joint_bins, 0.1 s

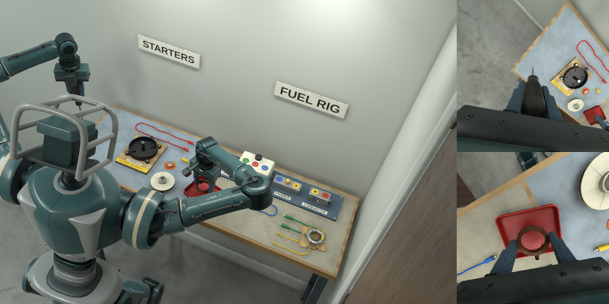R joints 115 59 -124 118 -84 73 72, 397 -264 55, 0 1 -100, 31 95 1, 59. L joints 131 49 -108 94 118 -101 67, 442 255 280, -1 -2 -100, 40 -92 1, 29. Torso joints 386. Base. Camera -611 -584 1387, 66 16 -73, 32 -94 9

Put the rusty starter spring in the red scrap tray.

128 128 128 128 128 128 128 123 128 128 128 128 128 128 128 1 128 128 128 128
